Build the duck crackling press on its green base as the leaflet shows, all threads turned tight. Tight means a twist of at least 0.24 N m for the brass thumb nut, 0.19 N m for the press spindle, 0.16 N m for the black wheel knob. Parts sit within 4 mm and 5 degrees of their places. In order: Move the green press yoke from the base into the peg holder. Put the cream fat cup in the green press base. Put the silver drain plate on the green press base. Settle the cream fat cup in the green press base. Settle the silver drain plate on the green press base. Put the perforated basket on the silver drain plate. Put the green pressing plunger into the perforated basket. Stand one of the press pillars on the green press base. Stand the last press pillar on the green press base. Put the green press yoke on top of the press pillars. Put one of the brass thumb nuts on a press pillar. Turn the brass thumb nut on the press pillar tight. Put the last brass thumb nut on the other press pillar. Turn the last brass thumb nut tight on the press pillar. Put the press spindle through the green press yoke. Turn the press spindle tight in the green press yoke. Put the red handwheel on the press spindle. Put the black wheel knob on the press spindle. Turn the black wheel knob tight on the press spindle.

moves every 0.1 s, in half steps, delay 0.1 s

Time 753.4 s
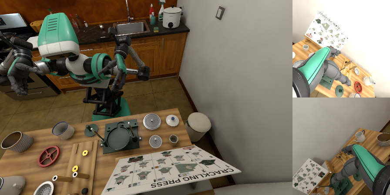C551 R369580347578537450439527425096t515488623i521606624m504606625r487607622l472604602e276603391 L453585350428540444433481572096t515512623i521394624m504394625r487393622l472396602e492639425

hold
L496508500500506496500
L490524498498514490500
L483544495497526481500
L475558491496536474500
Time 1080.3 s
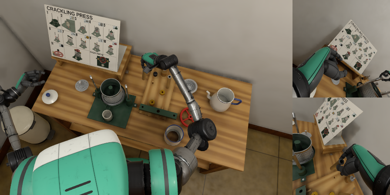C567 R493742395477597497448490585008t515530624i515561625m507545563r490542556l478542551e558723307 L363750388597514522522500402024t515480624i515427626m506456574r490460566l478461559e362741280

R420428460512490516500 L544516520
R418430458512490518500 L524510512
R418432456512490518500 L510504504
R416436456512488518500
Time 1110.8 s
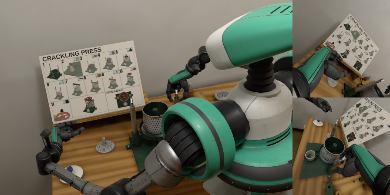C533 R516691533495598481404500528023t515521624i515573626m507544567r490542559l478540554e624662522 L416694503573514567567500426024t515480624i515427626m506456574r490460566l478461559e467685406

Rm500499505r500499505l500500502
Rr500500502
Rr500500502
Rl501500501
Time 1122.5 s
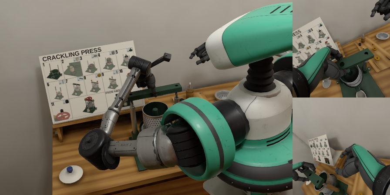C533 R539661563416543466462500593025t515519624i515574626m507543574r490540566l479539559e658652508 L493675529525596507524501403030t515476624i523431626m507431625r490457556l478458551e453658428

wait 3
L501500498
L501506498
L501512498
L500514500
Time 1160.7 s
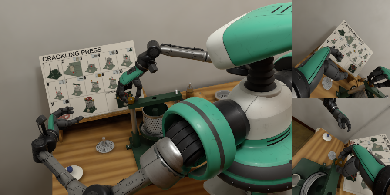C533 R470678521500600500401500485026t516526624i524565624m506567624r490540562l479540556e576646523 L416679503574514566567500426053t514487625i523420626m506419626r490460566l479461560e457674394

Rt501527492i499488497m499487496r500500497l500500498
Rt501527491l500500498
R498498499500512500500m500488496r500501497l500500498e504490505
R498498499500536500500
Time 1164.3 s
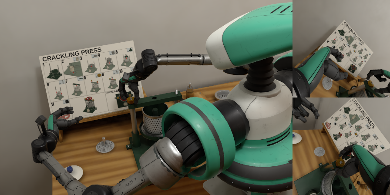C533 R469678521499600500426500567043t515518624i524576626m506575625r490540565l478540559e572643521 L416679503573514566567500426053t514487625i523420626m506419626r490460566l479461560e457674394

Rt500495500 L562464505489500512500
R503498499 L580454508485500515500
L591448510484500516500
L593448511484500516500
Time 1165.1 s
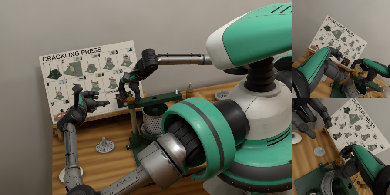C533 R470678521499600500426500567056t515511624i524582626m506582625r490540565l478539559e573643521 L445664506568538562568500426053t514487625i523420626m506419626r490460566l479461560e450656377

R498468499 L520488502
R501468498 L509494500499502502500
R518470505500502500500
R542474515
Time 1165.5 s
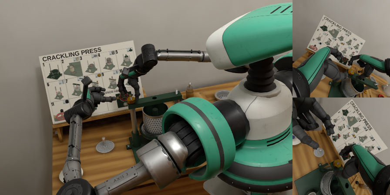C533 R470672521499600500426500567056t515511625i524582626m506582625r490540565l478539559e572641521 L450661507567542561567500426053t514487625i523420626m506419626r490460566l479461560e449652376

R572474522500504500500 L500500500
R597474527500506500500e581496536
R610482529498508499500e595498535
R613492531498506499500e602504527
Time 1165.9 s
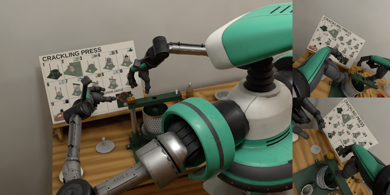C533 R483667525499600500428499570056t515511625i524582626m506582625r490540566l478539559e583640527 L450661507567542561567500426053t514487625i523420626m506419626r490460566l479461560e449652376

R613506531499506497500e607510518
R611518535499508497500e607512510
R606532539499510497500e607514501
R600542542499510497500e607514493
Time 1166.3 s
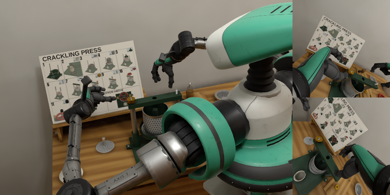C533 R506668531499600500432499573056t515511625i524582626m506582625r490540566l478539559e606642531 L450661507567542561567500426053t514487625i523420626m506419626r490460566l479461560e449652376

R588558543498508499500
R576576540498506499500
R565590536499504497500
R558598532499504497500
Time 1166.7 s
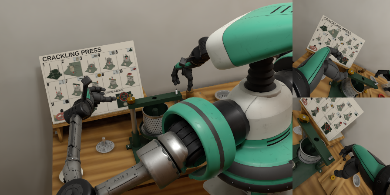C533 R525679540499600499437500577056t515511625i524582626m506582625r490540566l478539559e626646528 L450661507567542561567500426053t514487625i523420626m506419626r490460566l479461560e449652376

R552602527500504500500
R548604525
R545604523500502500500e537512479
R545606523
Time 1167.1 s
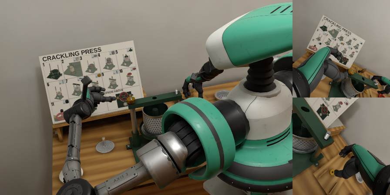C533 R536700546500600499438500579056t515511625i524582626m506582625r490540566l478539559e638650522 L450661507567542561567500426053t514487625i523420626m506419626r490460566l479461560e449652376

R539596520500502500500
R533582514
R524560511
R517542507
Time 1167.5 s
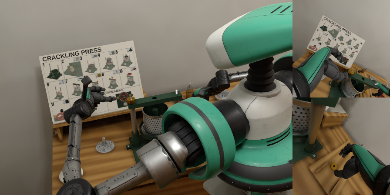C533 R544720550500600498439501579056t515511625i524582626m506582625r490540566l478539559e643653519 L450661507567542561567500426053t514487625i523420626m506419626r490460566l479461560e449652376

R509522505
R503508502
hold
hold
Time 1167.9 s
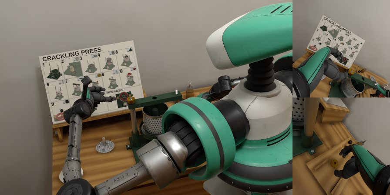C533 R546726551500600499439501579056t515511625i524582626m506582625r490540566l478539559e644654518 L450661507567542561567500426053t514487625i523420626m506419626r490460566l479461560e449652376

hold
hold
hold
R497498501
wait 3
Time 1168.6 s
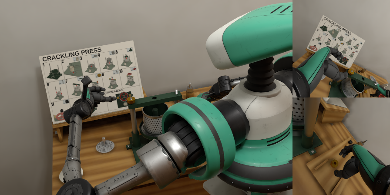C533 R546726551500600499439501579056t515511625i524582626m506582625r490540566l478539559e643654518 L450661507567542561567500426053t514487625i523420626m506419626r490460566l479461560e449652376

R497512496500496500500t500505500i500496500m500495500
R494524494503492499500i500495500
R494532494503490499500t500502500i500499500m500499500
R495530497500492500500t500509499i500497499m500497499
R498526499t500501500i500499500m500499500
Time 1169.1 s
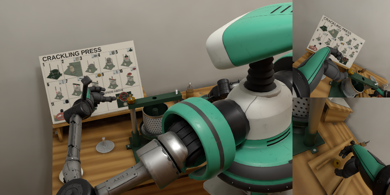C533 R545731550500600500436500577048t515515625i524579626m506578625r490540566l478539559e642656518 L450661507567542561567500426053t514487625i523420626m506419626r490460566l479461560e449652376

R501518498t500507499i500495500m500495499
R501510498t500497500i500500501m500501500
Rm500501500
R500500500i500502500
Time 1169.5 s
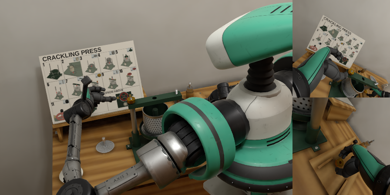C533 R545735550500600499434501575040t515520624i524576626m506575625r490540566l478539559e641658517 L450661507567542561567500426053t514487625i523420626m506419626r490460566l479461560e449652376

hold
Rt500503500i500495499m500498500
Rt500509500i500490500m500492500
Rt500512500i500488500m500488500
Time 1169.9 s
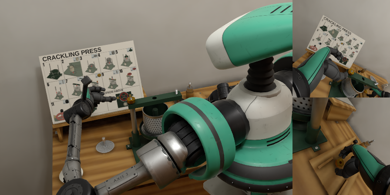C533 R545735550500600499434501575042t515518624i524575625m506576625r490540566l478539559e641658517 L450661507567542561567500426053t514487625i523420626m506419626r490460566l479461560e449652376

Rt500511500i500489500m500488500
Rt500499500i500494500m500495500
Rt500503499i500498499m500499499
Rt501511497i499496498m500497498r500500498l501500498
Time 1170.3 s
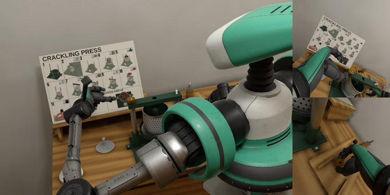C533 R545735550500600499434501576029t515523625i524565626m506567626r490540566l478539559e641658517 L450661507567542561567500426053t514487625i523420626m506419626r490460566l479461560e449652376

Rt502519495i499494498m500495497r500500497
Ri499493498m500494497l501501497
Rt502517496i499491498m500492498r500500497
Rm500492498r499500497l500500498
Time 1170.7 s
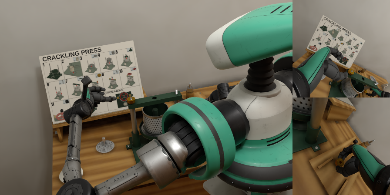C533 R545735550500600499434501576026t515526624i524566625m506568625r491540563l479540557e641658517 L450661507567542561567500426053t514487625i523420626m506419626r490460566l479461560e449652376

Rl500500498
Rr500500497l500500498
R500494500
R500474500r500501497l500501498
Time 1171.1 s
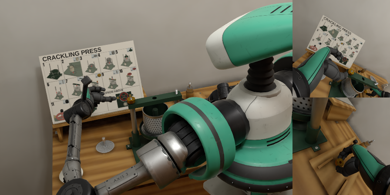C533 R545735550500600499434501576026t515526624i524566626m506567625r490540559l479540554e641658517 L450661507567542561567500426053t514487625i523420626m506419626r490460566l479461560e449652376

R498446499e508474507
R490416497
R482396495r500501499l500501498
R477386492
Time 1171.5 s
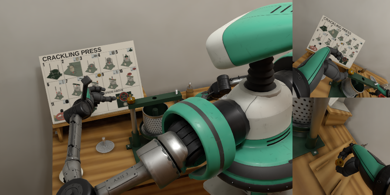C533 R544722550500600500434500576026t515526624i524566626m506567625r490541557l478541552e643654518 L450661507567542561567500426053t514487625i523420626m506419626r490460566l479461560e449652376

R474384493
R474386493500498500500r499501499
R473386492e480470519
R466388488500498500500e469472522
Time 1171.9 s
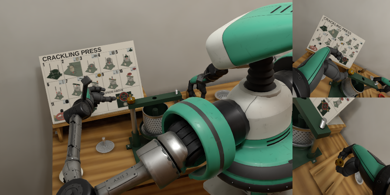C533 R539698548500600500434500575026t515526624i524566626m506567625r490542556l478542551e642648521 L450661507567542561567500426053t514487625i523420626m506419626r490460566l479461560e449652376

R458392485500498500500e456476526
R445404476500496500500e441482527
R435418468500494500500
R434440463
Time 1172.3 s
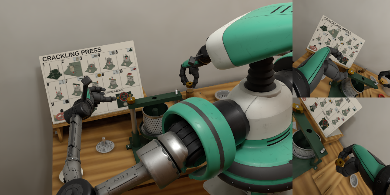C533 R529677544500600500432500574026t515526624i524566626m506567625r489543556l478542551e633643526 L450661507567542561567500426053t514487625i523420626m506419626r490460566l479461560e449652376

R439464461500498500500
R452480466
R468488475
R485494487
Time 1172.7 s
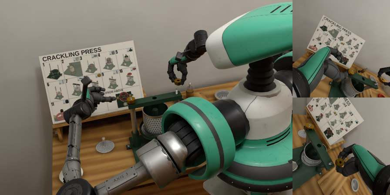C533 R517670537500600500431500573026t515526624i524566626m506567625r489543556l478542551e619642530 L450661507567542561567500426053t514487625i523420626m506419626r490460566l479461560e449652376

hold
hold
hold
hold
hold
